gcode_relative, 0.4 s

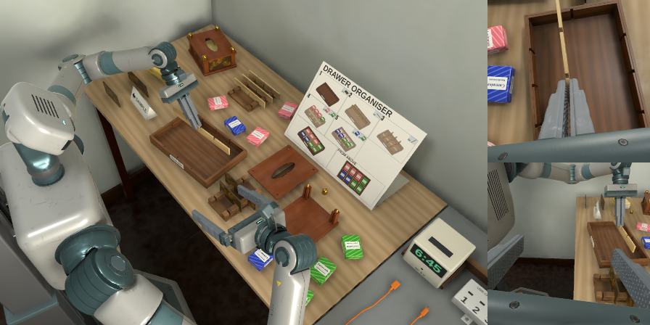R 386 -154 295, -22 91 -34, 97 19 -14, 128. L 510 302 93, 16 -49 -86, -95 -30 0, 4. Base. Camera 148 -714 1205, 30 55 -78, 88 -47 0

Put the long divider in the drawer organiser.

T2 G91 G1 X-11.9 Y-6.6 Z-7.7 A0.1 B-0.2 C0.2 S0.0
